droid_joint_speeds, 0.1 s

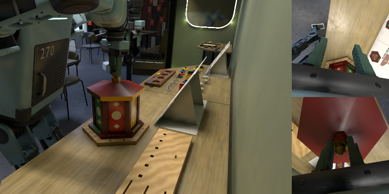R joints 121 18 -101 114 104 -79 -138, 349 -28 256, 1 -1 -100, -77 64 -1, 26. L joints 136 73 -109 121 -75 97 -59, 360 360 318, 0 1 -100, 96 -28 0, 50. Torso joints 498. Base. Camera 532 -796 468, -7 93 -37, 99 9 4

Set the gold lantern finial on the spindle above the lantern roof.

[-0.04, -0.01, -0.03, 0.00, -0.05, 0.02, 0.01, 0.99, 0.00, 0.00, 0.00, 0.00, 0.00, 0.00, 0.00, 0.55, 0.000, 0.000, 0.000, 0.00]
